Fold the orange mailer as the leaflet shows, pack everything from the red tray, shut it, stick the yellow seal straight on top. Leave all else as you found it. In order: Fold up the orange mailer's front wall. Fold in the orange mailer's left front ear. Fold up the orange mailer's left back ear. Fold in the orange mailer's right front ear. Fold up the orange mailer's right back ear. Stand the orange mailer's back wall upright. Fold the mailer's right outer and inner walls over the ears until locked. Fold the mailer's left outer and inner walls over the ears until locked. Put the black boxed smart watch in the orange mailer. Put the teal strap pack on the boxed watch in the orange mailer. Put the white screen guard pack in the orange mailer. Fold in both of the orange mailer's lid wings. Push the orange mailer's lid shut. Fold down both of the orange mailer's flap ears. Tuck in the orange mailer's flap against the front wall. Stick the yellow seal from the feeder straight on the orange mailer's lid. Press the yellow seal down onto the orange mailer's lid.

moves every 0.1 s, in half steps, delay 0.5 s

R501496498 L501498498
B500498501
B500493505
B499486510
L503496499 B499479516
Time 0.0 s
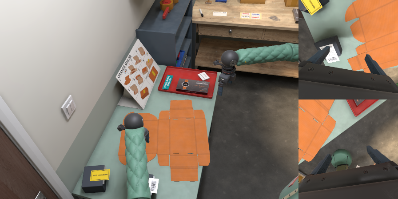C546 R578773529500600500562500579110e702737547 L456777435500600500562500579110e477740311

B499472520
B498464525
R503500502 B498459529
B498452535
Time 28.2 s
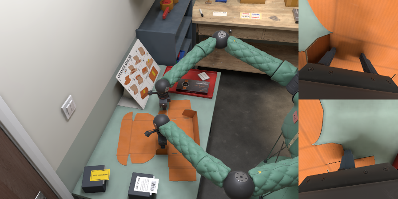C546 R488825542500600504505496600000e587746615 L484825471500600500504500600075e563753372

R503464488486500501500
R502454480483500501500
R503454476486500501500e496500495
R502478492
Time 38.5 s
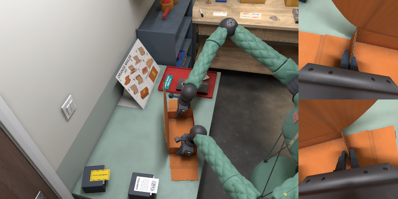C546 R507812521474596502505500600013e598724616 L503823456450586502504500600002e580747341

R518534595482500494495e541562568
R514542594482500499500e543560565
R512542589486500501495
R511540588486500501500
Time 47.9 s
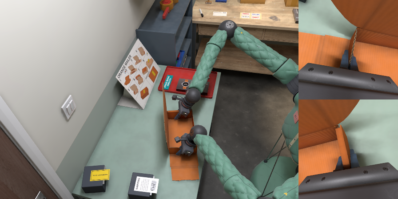C546 R505823522452588502502499600013e597732620 L503823456450586502504500600007e579747342

L527436444509500454500e512504479
L532476414516500465494e529530443
L527512395518500478500e544550419
L519534395518500490490e548554419
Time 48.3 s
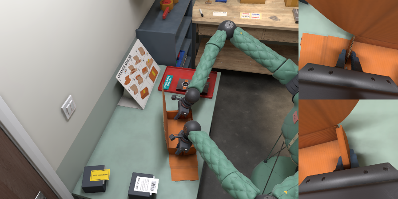C546 R504822521452588501502500600012e598732620 L503814455468595502503499600017e579744343

L512542402518502497500e550556425
L508544405517502499495e552556428
L505544410516500500500
L505540417514498499500
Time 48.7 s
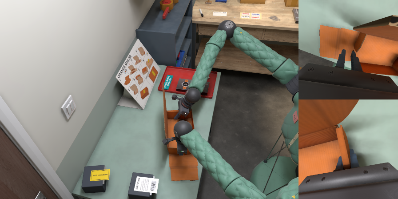C546 R505822521451587501502500600012e598732621 L509804439498599511502490599011e587745332

L505526445510500499500
L504510474
L502500497500500500500
hold
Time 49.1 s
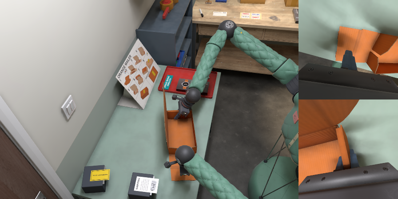C546 R505822521451587501502500600012e598732621 L510814419500597523503477597000e599756316

hold
hold
hold
hold
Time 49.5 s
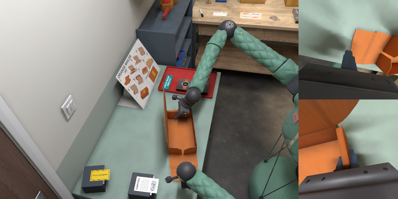C546 R505822521451587501502500600012e598732621 L511817411500596528502472596000e604760311

L501498503
hold
L502496504
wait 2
R502502501493502503500 L501504503509498501500
R501502503486502503500 L499512506519498500500
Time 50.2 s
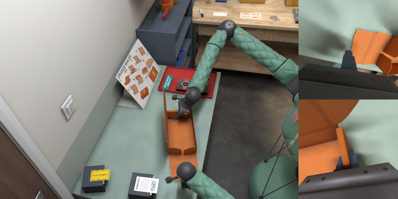C546 R505822521451587501502500600012e598732620 L510818411500596528502472596000e604760311

R501502503484500504500 L499516509522498499500
R501500503485500505500 L501510514521498501500
R501500503490500506500 L503508523516500500500e493514503
R502502501495500504500 L502504527512500500514e484510511
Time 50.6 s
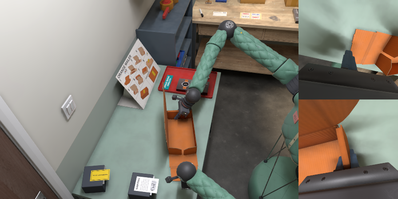C546 R505822521451587501502500600012e598732620 L511818411500596528502472596000e604760311

R500502500505500503500 L502500520507500500500
R500504500512500503500 L501496505506500501536
R501502498514500504500 L503488499
R501502494510498506500 L502484508504500500534
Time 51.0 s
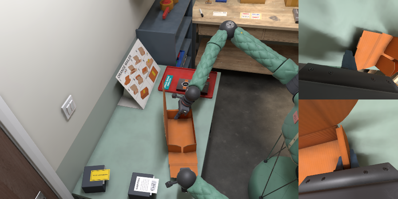C546 R505822522451587493503510600012e600735625 L510821413500591542500458591000e606765308

L492480525514500499500
R503502499500500504500 L484480546526500499500
L486484562537500501500
L492486572544500501500e482544510
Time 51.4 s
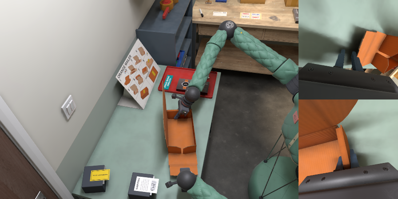C546 R505822522452588499503503600012e599734623 L510821415500588547501453588032e607767308

L497486580544500501500
L498480582537498501500
R501502498 L499474581526498499500
L501466577516500500500e463512531
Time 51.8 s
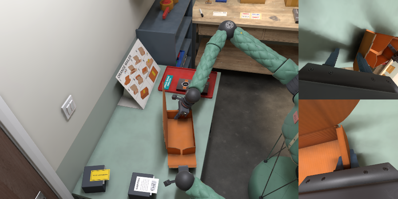C546 R505822522452588502504500600012e598732621 L508817423501579561501439579054e605771308

L503458569509500501500e461492535
Re491504492 L503454565504500500503
L502464567
L502476567496498502506
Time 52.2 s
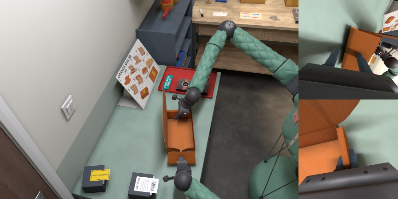C546 R505822522452588502503500600012e598732621 L507814439501560580500420560055e601778311

L501492549482492508500
L500500528467486513500
L500502516458484517500
L498504511455484517503
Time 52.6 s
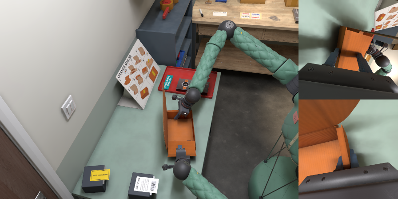C546 R505822521451587501503500600012e598732620 L507806452501557582501418557058e595774317

L497506510455486517500e473414554
L496508507454488519497e475412557
L494512506453490521500
L495514501454490522489
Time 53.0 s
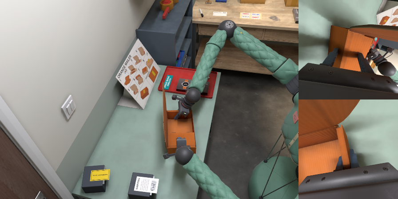C546 R505822521451587501502500600012e598732620 L507805459492570571501428570062e591766321

L494516499456492523500
L490518497456494523483
L490522489457494526500e473454568
L490524489463496527500e475462565
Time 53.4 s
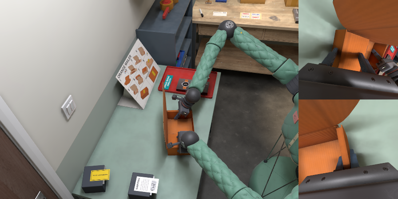C546 R505822521452587501503500600012e598732620 L505808461474588540502459591062e587743333

L492532493477498519500
L498530496491498507489
L501518491
L502506489500500500490
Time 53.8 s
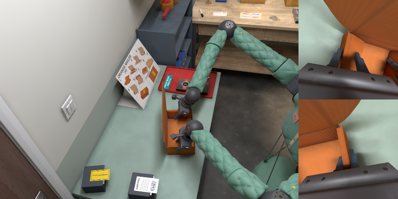C546 R505823522453588502504499600012e598732620 L504811460460590514501486599040e584733342

L502496485500500500490
L500490484501500498490
R501500498501498505500 L501488487500500500490
L501488491498500499490
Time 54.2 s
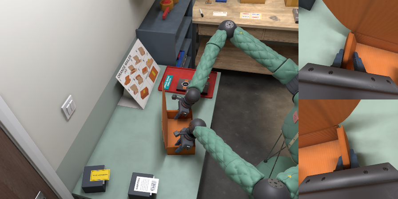C546 R505822522452588502503500600012e597732620 L502815459450586500500500600030e582727350

L501490494496500500490
L500494496496498500490
L500498496496498500490
L500498496496498500490
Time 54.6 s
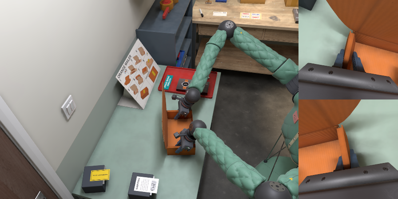C546 R505822522452588501503501600012e598732620 L502815457450586502501498600025e583728348

hold
hold
hold
hold
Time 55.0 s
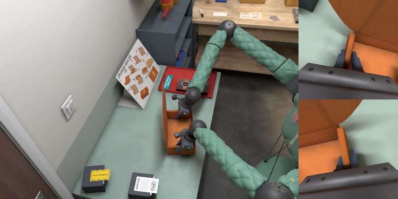C546 R504822521451587501503500600012e598732620 L502813456450586502501498600021e584728347

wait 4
L492506509496504500515
L484514519496506500523
L488530521498504499500
L495536513498502499495
L501524498
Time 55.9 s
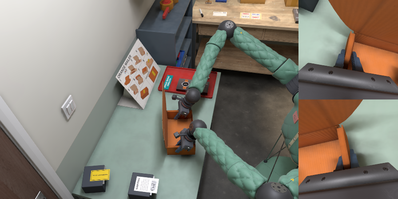C546 R504822521451587501503500600012e597732620 L502813456450586502501498600021e583728347

L503506488499500502490
L503496488502500501490
L502492485500500500490e501504494
L500488488500500500472
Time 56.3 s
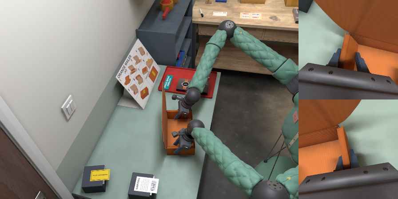C546 R504822522452588502503500600012e597732620 L500817459450587503504499600044e581730350

L501486494
L503490499
R502502497
hold
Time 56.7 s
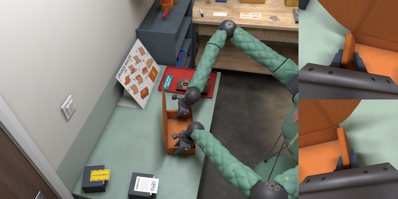C546 R504822522451587502503500600012e598732620 L500819458450586502504500600035e581731349

hold
hold
L503500502503502499505
L503506502
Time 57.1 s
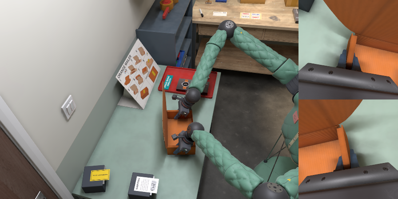C546 R505822522451587502503499600012e598732620 L500818456450586501504501600012e582730348

L502514504
L502518504
L502526504500502500505
L503532502
L501536503e485522510
L501534503
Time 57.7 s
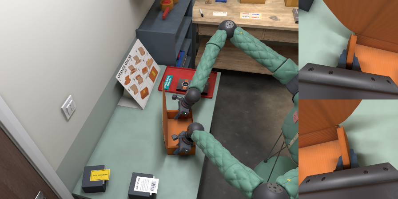C546 R505822522452587502503499600012e598732620 L500819456450587502504500600012e581731348

L501532503502502501500
L499530502502502504505
hold
hold
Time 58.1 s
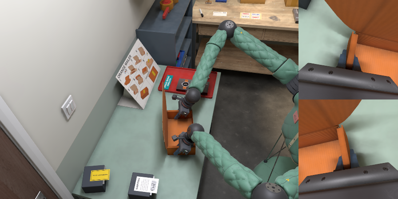C546 R505822522452588502503499600012e597732620 L500822456450587501504501600013e580732349

R490498497500500504510 L499514502
R486496496500502504516 L499502502
R488494497 L498500503501502505500
R496488500499502502500
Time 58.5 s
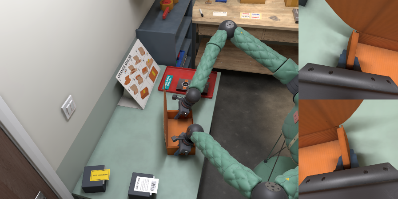C546 R505822522452588502503499600012e597732620 L500823456452588501504501600013e580732349

R506452501498502487500
R517410503498500473510 L503500499
R530396520497502466500e518468501
R539412544499504467513e524478514
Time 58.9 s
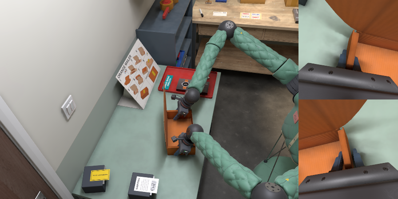C546 R503822522451587502504499600028e597732619 L500823456452588501503500600013e580732349

R548444573498508473500e538498539
R551476593498510480513e548516556
R556492605498510485500e555524563
R556494605498510487512e558526563
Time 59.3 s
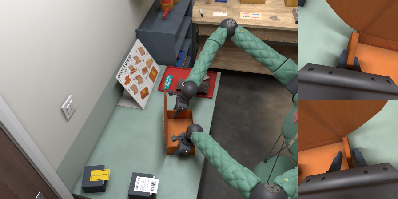C546 R505808524465594502505500600038e600726620 L500822457451587502504500600013e580732349

R555496603498512487500e557528560
R555496603498512487513e560532559
R554496600499510486500e558528551
R555496603501510487512e559532549
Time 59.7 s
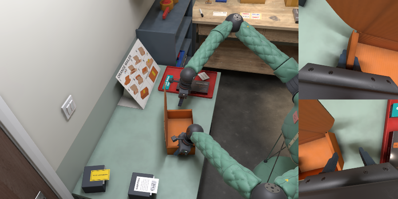C546 R514801539479598502510501599064e609726628 L500822456452588502504500600013e580732349

R555494603501510487500e560534547
R554500600498510487508e560534543
R546518583499510490500e546546537
R534536560501508491500e525558529
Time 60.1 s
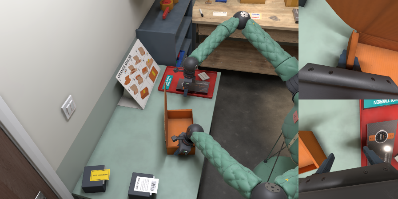C546 R525800560488599501518502598090e624731643 L500822456451587502504500600013e580732348

R518532532e504548516
R510516515e497522505 L499502497
hold
R503498499500500500500
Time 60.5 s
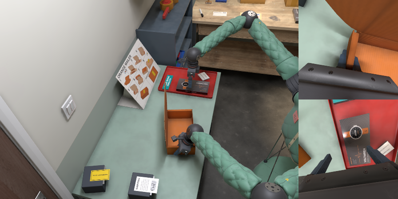C546 R537801582497600500525501597110e640738654 L500822457451587502504500600013e580732348

hold
hold
R500526500492500502500 L502498501500500504510
R500550500484500504500 L505496503501500505515
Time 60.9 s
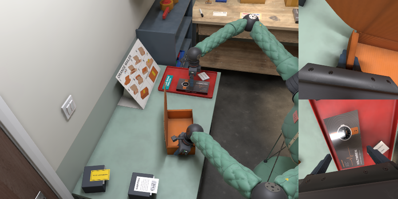C546 R540807589500600500528500596110e645747659 L500822457452588502504500600013e580732348

R501554503486500503500 L504494505
R501536498 L504490500499500502500
R500516493 L507464497500500493500
R501504491 L509434496500500481505
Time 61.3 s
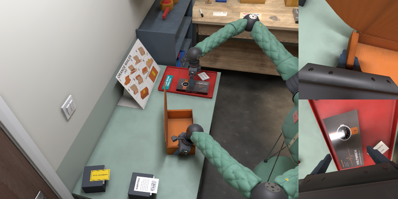C546 R540807589500600500528501596110e645747659 L500822457452588502504500600013e580732348

R503506495508500498500e475484487 L511416497502502478500e507474509
R504512500516500496500 L510418494501506482505e509476505
R503514499514500497500 L505418487503514495500
R501516498505500499491 L499420478507520509509
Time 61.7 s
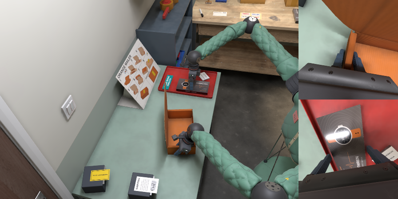C546 R539818589498600492528508596110e647754661 L501820457453588502505500600028e581731348

R501508498 L496422475512530523500
R503492499 L494422471513538536510
R503452499 L493420465517542545500e556534414
R500412496502502501500 L492422463519544546509e558542414
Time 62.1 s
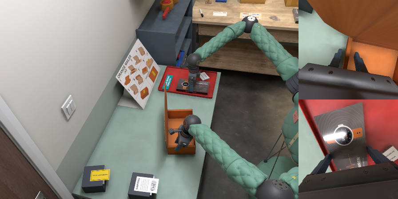C546 R540820588500600499528501596110e645751660 L502805457464593504508499600038e584726348

R498394487502504501493 L494418464520544549500e558550418
R495404474500510500504 L496426467517540545500
R487432443500520500500 L498454480510526529500
R479464418500532500500e433450453 L500484493
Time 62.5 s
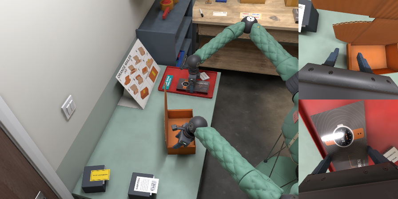C546 R540819589500600500528500596107e644751660 L501787451447581525535495593056e597729330

R474484403500536500500e423448445 L499498502502502501500
R475490397500538500500e421454441
R478494396500538500500e422462440
R478494396499540502500e422464435
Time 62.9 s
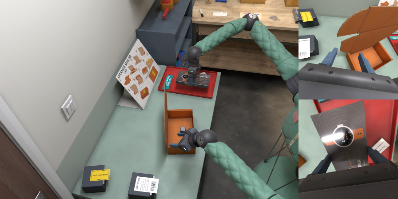C546 R538800582500600500536500593106e641744656 L500772444436559549560499580065e608737314

R477494398499538502500e425468434
R476494395499538502500e423466426
R476496400500538500500e427468424
R476496400500540500500e427470419 L503498499
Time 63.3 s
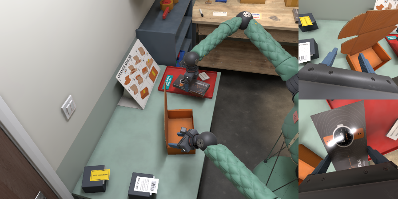C546 R532798561501600501560499580107e626733645 L499772444436559550561499579065e608738314

R475494397499540502500e430474419
R476494400499538502500e434476416
R476494400497538501500e437478411
R476494400499538502500e439482408
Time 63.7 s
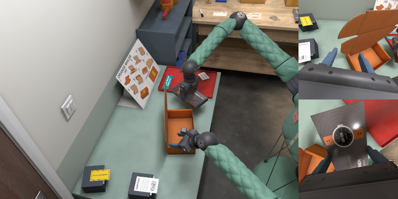C546 R527798540500600501580499559107e613725631 L499772444436559550561499579065e608738314

R478494401499538502500e441484407
R476494400500538500500e442486402
R476494407500536500500e449490407
R480496416499532502500e455496415
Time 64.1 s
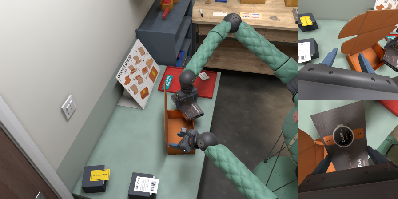C546 R522798521500600501593499537107e603720619 L499772444436559550561499579065e609738314

R489496444499522502500e469500439
R495496476499512502500
R500496496
hold
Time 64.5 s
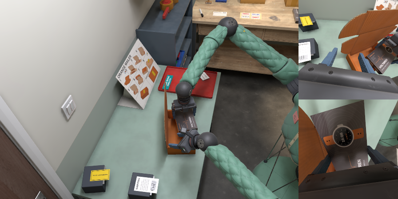C546 R516797499501600501600499510107e592714600 L499772444436558550561499579065e609738314

hold
hold
hold
hold
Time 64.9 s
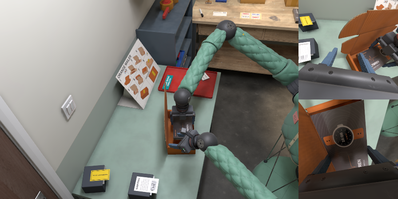C546 R513797489500600501600500495107e587712588 L499772444436558550561499579065e608738314

R503496507
hold
R503496507
hold
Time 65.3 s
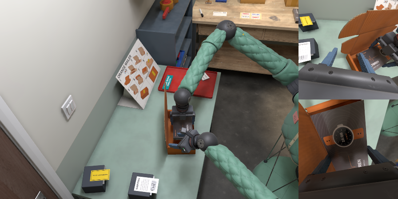C546 R513797489500600500600500495107e587712588 L499772444436558550561499579065e609738314

hold
hold
R496526502
R491558504
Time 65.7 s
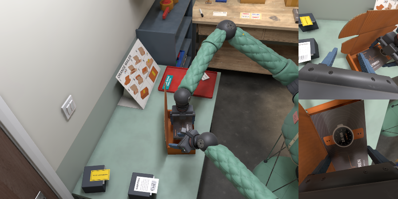C546 R513797489500600500600500495107e588712589 L499772444436558550561499579065e609738314

R490576506
R492572505e470540487
R496570502e471538485
R502564501e473538486
R504546500500498500500e478534489
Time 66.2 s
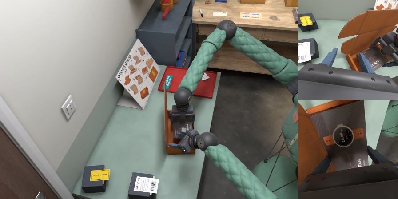C546 R513801489500600500600500495107e585715588 L500772444436558550561499579065e609738314

R503520502500498500510e485522491
R502504501
R502492501
R503450502
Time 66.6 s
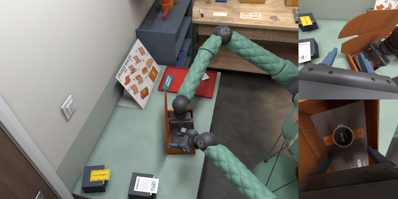C546 R511815490500600500600500495107e582720588 L499772444436559550561499579065e608737314

R507408504
R512384512e525462508
R513396529500502500494e529466515
R504430563500506500500e529486538
